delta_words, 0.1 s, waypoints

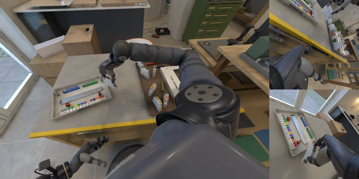R -145 409 388, 0 100 -1, -86 1 50, 25, tips 15 19 124, 15 73 125, 6 45 63, -10 42 56, -22 42 51. L -133 520 55, 98 18 9, 16 -42 -89, 96, tips 15 12 123, 21 -106 124, 4 -106 125, -13 -107 122, -28 -104 102. Base. Head -43 53. Camera 546, 0 80 61, 100 0 0

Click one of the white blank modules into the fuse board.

R left 70 near 20 cw 8 close 15t501515498i503485497m500500500r500501499l501499501 L right 0 B500500500 E500500
